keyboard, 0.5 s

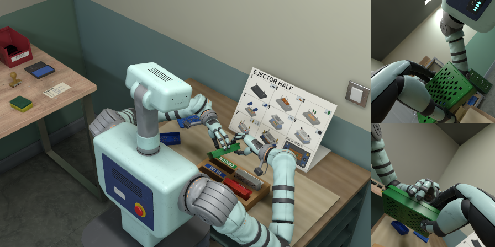R 158 1105 1259, -62 66 43, -32 -72 62, 19, tips 13 23 104, 17 54 105, 3 55 105. L 113 1114 1265, 35 71 -61, -25 70 67, 74, tips 13 4 105, 18 -82 106, 3 -82 105. Base. Camera 1353, -1 62 78, 100 2 0

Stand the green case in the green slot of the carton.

R> x15 L> a4 r8 w7 z7 thumb 0 2 -1 index 0 -4 -1 middle 0 -4 0
